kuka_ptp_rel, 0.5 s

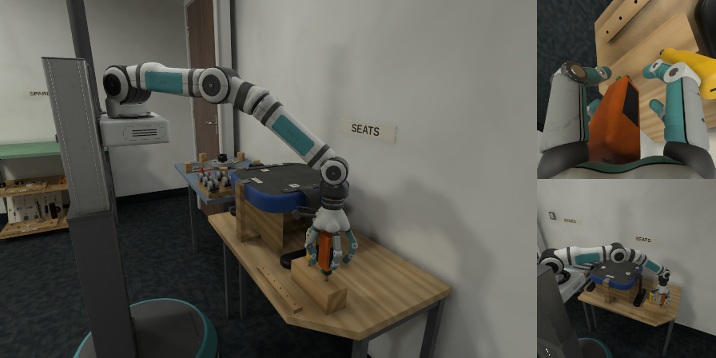R joints 50 84 44 -6 52 -43, 496 -552 148, -6 -6 -100, 100 -5 -5, 80, tips 0 -48 146, 47 -15 147, 28 39 147, -28 39 146, -46 -15 146. Torso joints 830. Base. Camera -3 -1123 608, 45 84 -30, 88 -47 1

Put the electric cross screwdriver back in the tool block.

PTP_REL {A1 0.05, A2 -12.47, A3 10.03, A4 0.19, A5 2.43, A6 -0.37}
GRIP(80.2)
